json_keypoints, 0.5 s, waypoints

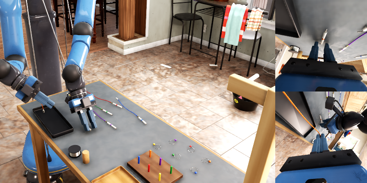R 574 -283 113, 61 54 -59, 4 71 70, 3. L 678 -175 20, 57 -2 -82, 4 100 0, 22. Camera 1544 -678 719, -67 57 -48, 64 77 3
{"right": {"points": [501.1, -347.7, 183.7, 573.4, -291.4, 105.4, 574.3, -275.0, 121.4]}, "left": {"points": [609.5, -172.4, 118.3, 679.3, -154.1, 20.2, 677.7, -195.8, 20.2]}}

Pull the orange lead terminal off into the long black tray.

{"right": {"points": [540.7, -354.3, 107.0, 613.7, -297.7, 29.8, 614.6, -283.4, 43.7]}, "left": {"points": [635.4, -129.3, 150.6, 703.8, -106.4, 52.5, 705.2, -148.2, 52.5]}}
